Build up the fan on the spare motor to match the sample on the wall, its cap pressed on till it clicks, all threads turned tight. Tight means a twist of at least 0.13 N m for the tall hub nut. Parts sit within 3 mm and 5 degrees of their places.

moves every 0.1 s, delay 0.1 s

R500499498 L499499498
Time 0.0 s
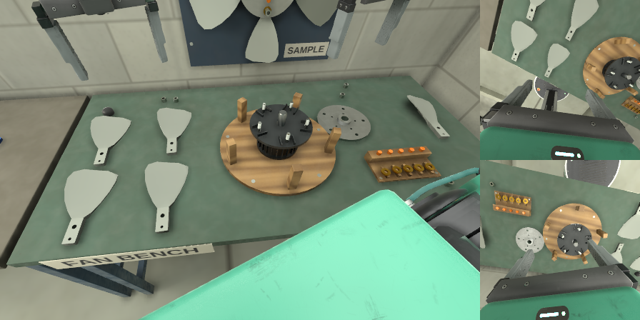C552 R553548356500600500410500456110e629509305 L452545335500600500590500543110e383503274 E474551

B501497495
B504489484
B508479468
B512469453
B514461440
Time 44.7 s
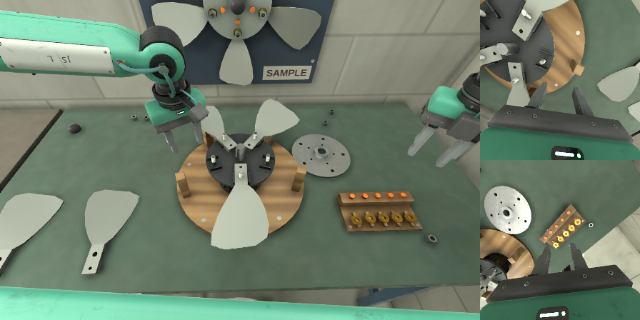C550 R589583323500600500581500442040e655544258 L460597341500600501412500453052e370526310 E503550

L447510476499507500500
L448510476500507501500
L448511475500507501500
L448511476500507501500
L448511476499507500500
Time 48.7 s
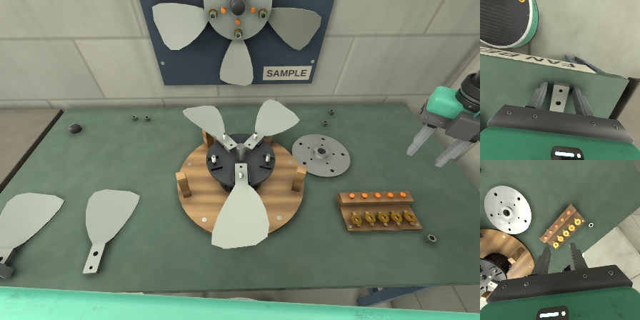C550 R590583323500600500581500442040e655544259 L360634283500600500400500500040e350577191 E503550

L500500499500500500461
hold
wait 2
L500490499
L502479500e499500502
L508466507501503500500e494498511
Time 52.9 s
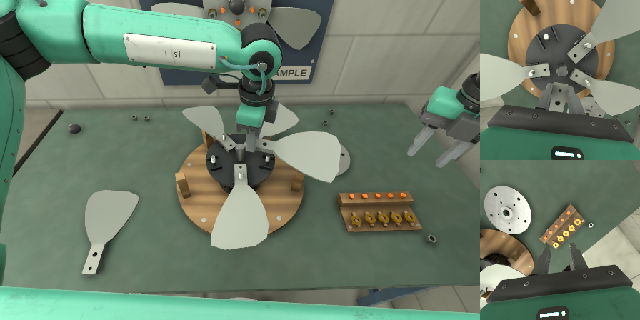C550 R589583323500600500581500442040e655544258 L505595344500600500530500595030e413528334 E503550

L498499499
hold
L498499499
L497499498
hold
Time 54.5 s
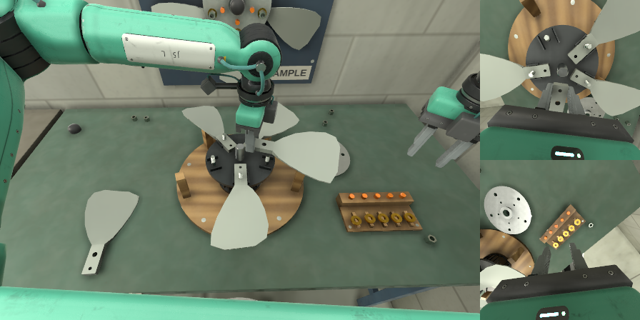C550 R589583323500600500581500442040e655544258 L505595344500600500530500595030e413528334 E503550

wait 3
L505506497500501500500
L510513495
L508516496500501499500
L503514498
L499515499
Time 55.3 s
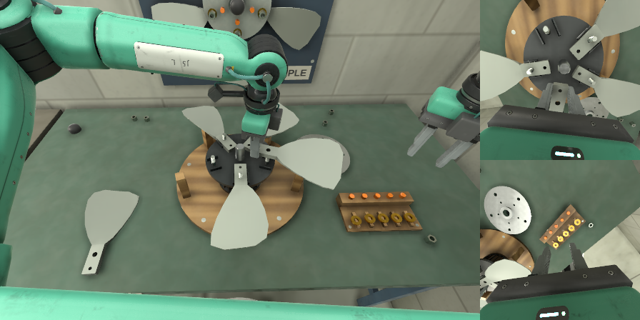C550 R589583323500600500581500442040e655544258 L508601343500600500531500595030e415532335 E503550

L498516499
L499517499
L499515499500500500500
L499509499
hold
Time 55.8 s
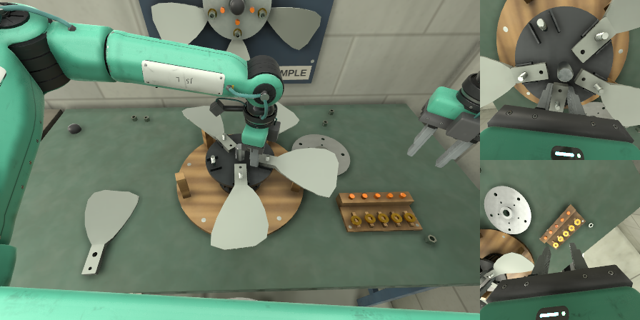C550 R589583323500600500581500442040e655544258 L508609343500600500531500595030e416536336 E503550

hold
L499501499500500500510
hold
hold
L499499499
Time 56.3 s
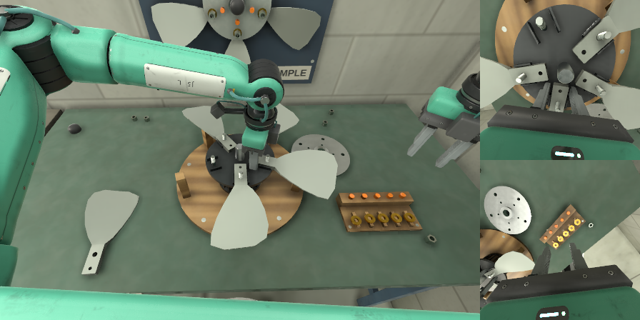C550 R589583323500600500581500442040e655544258 L508609343500600500531500595040e417536336 E503550

L499492499
L499481499
L493470498
L482463496
L468467495e469483488
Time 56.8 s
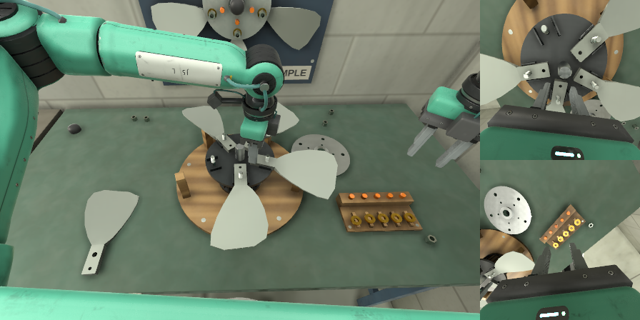C550 R589583323500600500581500442040e655544258 L505599342500600500531500595040e412531334 E503550

L456479494e458489485
L448490492e452496482
L446494492e450502480
L446493492e451503477
L447493492e452503474
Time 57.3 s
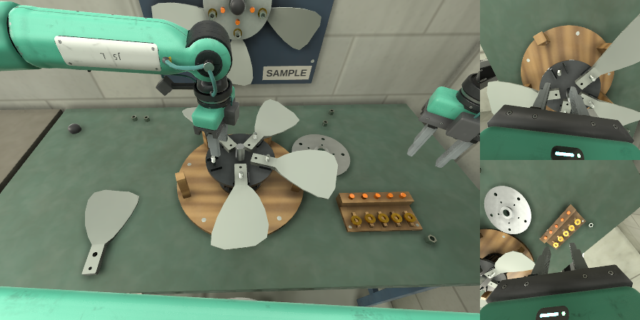C550 R589583323500600500581500442040e655544258 L480592339500600500531500595040e388528324 E503550

L447494491e453504471
L447493492e454506468
L446493492e456507465
L446493492e458509463
L446493492e461510461
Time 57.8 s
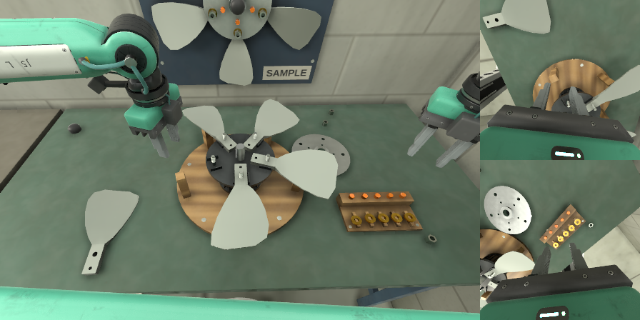C550 R589583323500600500581500442040e655544258 L453589336500600500531500595040e364532306 E503550

L448493492e463511459
L447494492e467513458
L448493492e469515457
L448493492e473515457
L447493492
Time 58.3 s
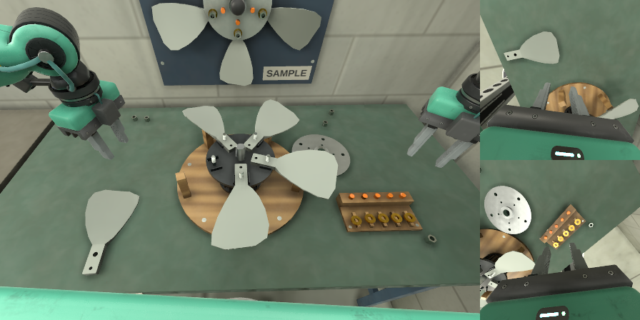C550 R589583323500600500581500442040e655544258 L425586332500600500531500595040e346539283 E503550

L447493492
L447493492
L459495494
L479497497
L495499499
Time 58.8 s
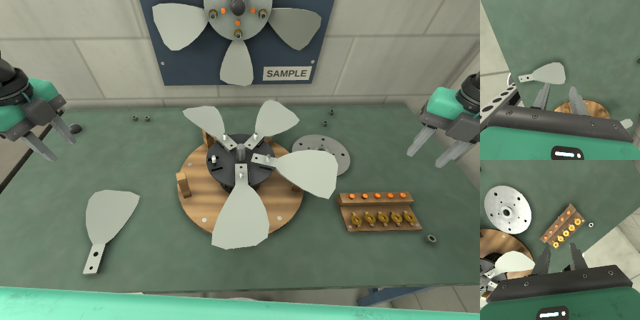C550 R590583323500600500581500442040e656544259 L404583330501600500531500595040e338547266 E503550

L501499500
L501499499
hold
hold
L501499499
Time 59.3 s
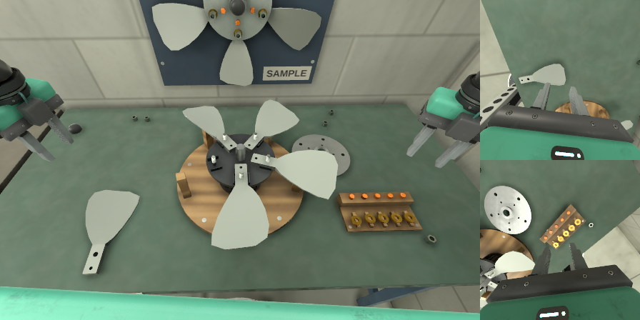C550 R589583323500600500581500442040e655544258 L404583330500600500531500595040e338547266 E503550

L501499499
hold
hold
B499503499
B496511494
B491523488
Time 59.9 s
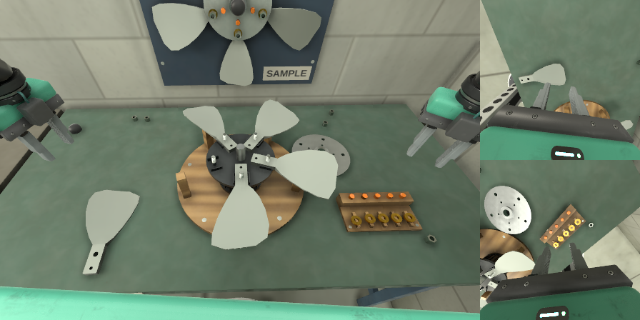C550 R589584323500600500581500442040e654544257 L404583330500600500531500595040e337547266 E503550

B486536483
B482547479
B479555474
B478559472
B477561471
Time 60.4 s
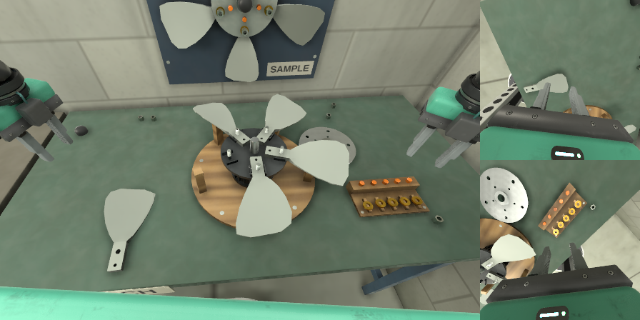C550 R589583323500600500582500442040e653544256 L404583330500600500531500595040e336547266 E503550

B478560471
B480555474
B482549477
B485539481
B489527487
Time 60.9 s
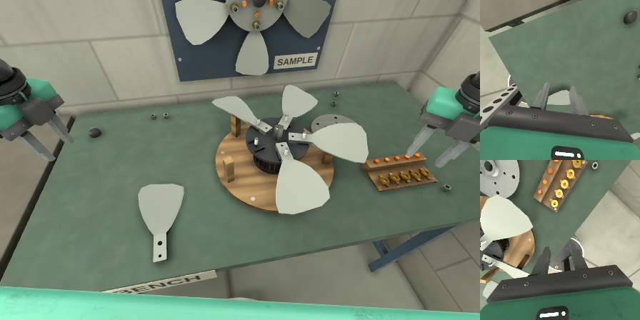C550 R590583323501600500581499442040e655544257 L404584330500600500531500595040e338547267 E503550

B494515493
hold
hold
hold
hold
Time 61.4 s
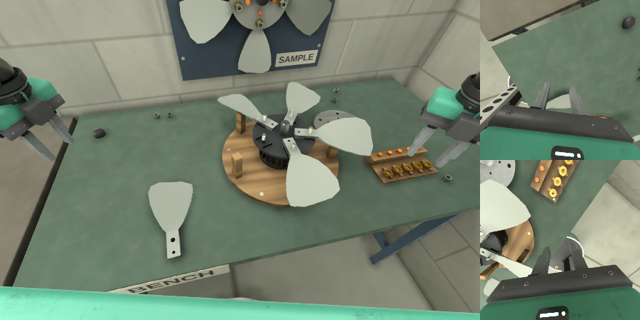C550 R590584323500600500581500442040e655544258 L404583330500600500531500595040e338546266 E503550

hold
hold
hold
R497500499500499500503
R477503498500496500500
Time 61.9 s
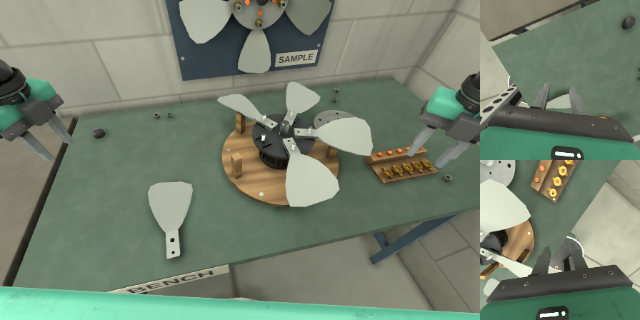C550 R589583323500600500581500442042e655544259 L404583330500600500531500595040e338547266 E503550

R455506498500492500500
R443509498500489500500
R441509498500488500503e477488549
R443509497500489500500e473487549
R443508497500489500500e468488551
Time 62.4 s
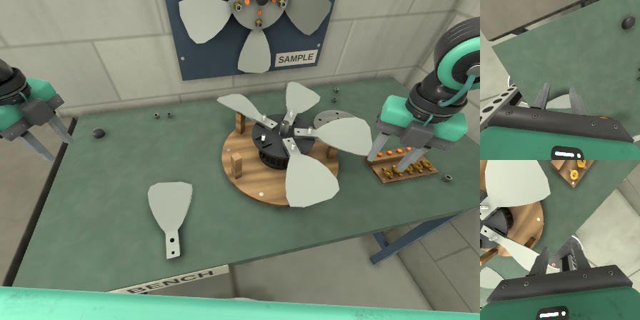C550 R565587322501600500590499456046e646539281 L404583330500600500531500595040e338547266 E503550

R443508497500489501500e464491550
R443508498500489501504e460493549
R443509498500489501500e457495547
R443509498500489500500
R443510498501489500500
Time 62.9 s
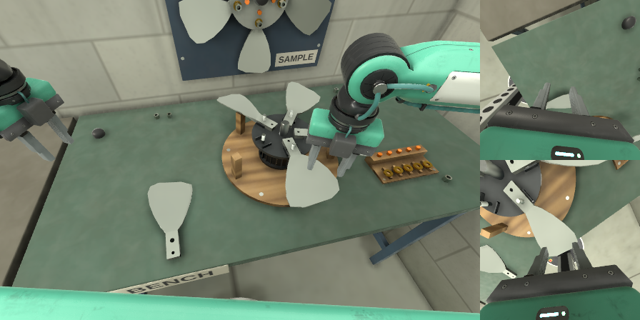C550 R535592322501600499597499475050e624535306 L404583330500600500531500595040e338547266 E503550

R443511499501489501500
R444513498500489501500
R445515498500489501503e445504530
R447518497500489501500
R449520494501490501500
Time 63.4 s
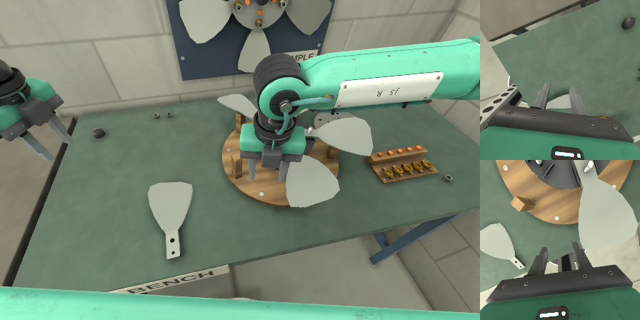C550 R505599321501600499600499495053e596536324 L404583330500600500531500595040e339547265 E503550

R450521488501490501500
R451521482501490500500
R452520477500491500500
R454519472500492501500
R456519469500492501500
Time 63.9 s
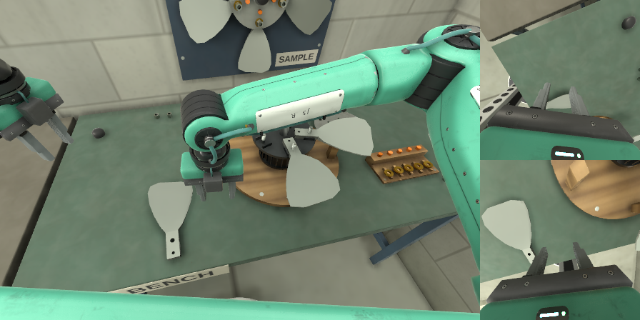C550 R479610313501600499599499512053e567543332 L404583330500600500531500595040e339546266 E503550

R457519467501492501500
R459518465501492501500
R464517465500493500500
R478511477500496500500
R492504490
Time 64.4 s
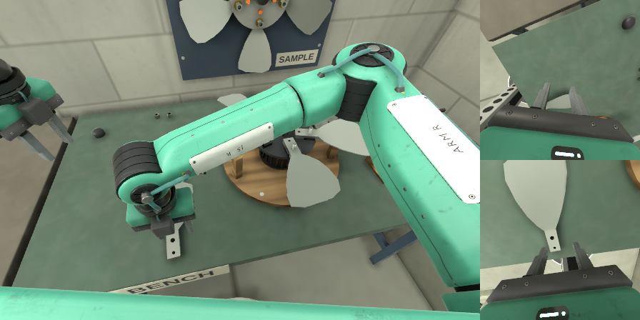C550 R458620296501600500597499526053e542548331 L404583330500600500531500595040e339546266 E503550

R501499499500500501500
hold
hold
hold
R502516494
